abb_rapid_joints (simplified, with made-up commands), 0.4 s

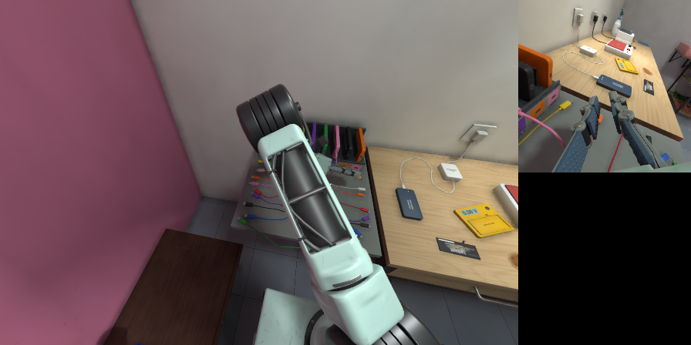R joints -42 61 -25 95 -53 63 110, 557 -56 120, 19 -92 -33, -78 -35 52, 19. Torso joints 322. Base. Camera -5 154 695, 63 16 -76, 24 -97 0
MoveAbsJ [-41.8,60.5,-25.3,95.0,-52.9,63.4,109.7], v10, fine, tool0;
g_MoveTo 19.3;
Set_torso [322.4];
Set_base [0.0,0.0,0.0];

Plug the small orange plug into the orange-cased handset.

MoveAbsJ [-35.5,57.6,-24.5,94.5,-48.2,58.7,116.4], v100, fine, tool0;
Set_torso [323.5];
